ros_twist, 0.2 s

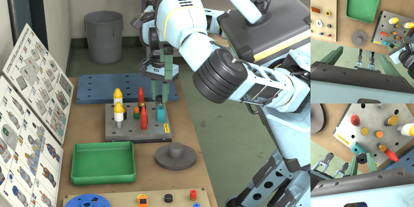R 398 -41 79, 1 0 -100, 80 -59 0, 27. L 401 163 281, 0 0 -100, 0 -100 0, 110. Base. Camera 541 1476 855, -7 -88 -46, -100 9 0

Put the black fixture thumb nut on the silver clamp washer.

right_twist: {linear: {x: 0.000, y: 0.000, z: 0.000}, angular: {x: 0.00, y: 0.02, z: -2.04}}
right_gripper: {position: 0.000}
left_twist: {linear: {x: 0.000, y: 0.000, z: 0.000}, angular: {x: 0.00, y: 0.00, z: 0.00}}
left_gripper: {position: 0.110}
cmd_vel: {linear: {x: 0.000, y: 0.000}, angular: {z: 0.00}}
